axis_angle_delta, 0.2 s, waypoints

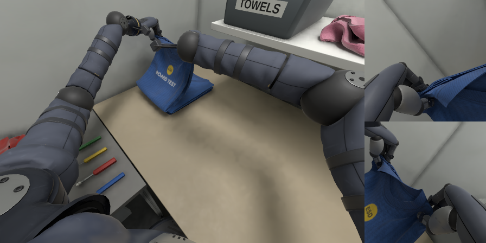R 677 196 246, 55 13 -82, 80 18 57, 0, tips 22 47 121, 21 63 128, 3 47 126, -13 47 122, -27 49 109. L 783 384 245, 55 -12 -83, -80 18 -57, 3, tips 15 -33 126, 21 -52 126, 1 -50 127, -13 -48 122, -28 -49 109. Base. Head 20 49. Camera 124 27 493, 62 23 -75, 34 -94 0

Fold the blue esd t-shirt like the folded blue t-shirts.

right position: 1.4 -0.8 -1.1; rotation: -0.03 0.02 -1.00 0.5; thumb: -0.2 2.3 -1.3; index: -0.2 -3.1 -1.3; middle: 0.3 -1.0 -0.7; ring: 0.0 0.0 0.0; little: 0.0 0.0 0.0
left position: 1.2 -0.6 -1.0; rotation: -0.01 0.01 1.00 1.0; gripper: 0.0; thumb: 0.5 -4.2 -2.0; index: -0.3 2.2 -1.0; middle: 0.4 1.3 -0.7; ring: 0.0 0.1 0.0; little: 0.0 0.0 0.0
head: -0.1 0.0
